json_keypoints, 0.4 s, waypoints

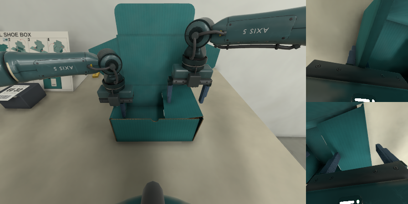R 464 -115 114, 1 1 -100, -1 -100 -1, 103. L 466 124 41, 1 0 -100, 1 -100 0, 9. Base. Head 0 39. Camera 114 0 383, 78 0 -63, 0 -100 0
{"right": {"points": [463.2, -116.0, 234.1, 464.3, -53.0, 114.9, 463.6, -176.1, 113.3]}, "left": {"points": [465.5, 124.3, 160.7, 466.3, 109.7, 40.7, 466.2, 138.7, 40.7]}, "base": [0.0, 0.0, 0.000], "head": [-0.001, 0.680]}

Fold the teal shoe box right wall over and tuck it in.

{"right": {"points": [464.7, -110.0, 216.6, 465.7, -73.9, 97.0, 465.0, -143.5, 96.3]}, "left": {"points": [465.5, 124.4, 156.7, 466.4, 114.2, 36.7, 466.2, 134.2, 36.7]}, "base": [0.0, -0.1, 0.000]}
